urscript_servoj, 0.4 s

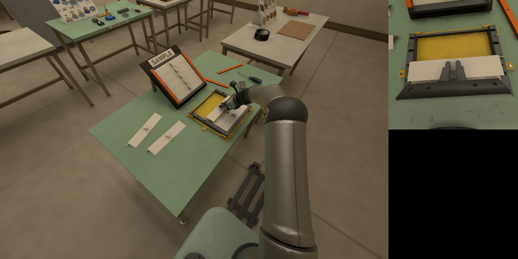R joints -33 60 -2 68 59 45 80, 597 490 60, -1 67 -75, 100 2 0, 13. Torso joints 529. Base. Camera -11 197 711, 45 38 -81, 64 -77 0
servoj([-0.5712, 1.0479, -0.0416, 1.1818, 1.0217, 0.7776, 1.3993])
rq_move(225)
set_torso([0.529])
set_base([0.000, 0.000, 0.0000])

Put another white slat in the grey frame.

servoj([-0.5824, 1.0663, -0.0575, 1.1805, 1.0476, 0.7693, 1.3753])
rq_move(255)
